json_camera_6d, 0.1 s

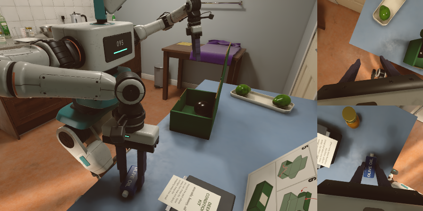R -71 199 497, -3 92 40, -96 -14 24, 40. L 212 -273 1028, 16 86 49, 2 49 -87, 76. Base. Camera 438, 1 -88 -48
{"right": {"position": [-0.071, 0.199, 0.497], "rotation": [-0.281, 0.376, -0.883, -0.959, -0.142, 0.245], "gripper": 0.040}, "left": {"position": [0.212, -0.273, 1.028], "rotation": [0.987, -0.149, -0.059, 0.022, 0.491, -0.871], "gripper": 0.076}, "base": [0.000, 0.000, 0.000]}

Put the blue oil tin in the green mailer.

{"right": {"position": [-0.060, 0.162, 0.495], "rotation": [-0.214, 0.385, -0.898, -0.977, -0.110, 0.185], "gripper": 0.037}, "left": {"position": [0.212, -0.273, 1.029], "rotation": [0.987, -0.150, -0.059, 0.022, 0.490, -0.871], "gripper": 0.076}, "base": [0.000, 0.000, 0.000]}
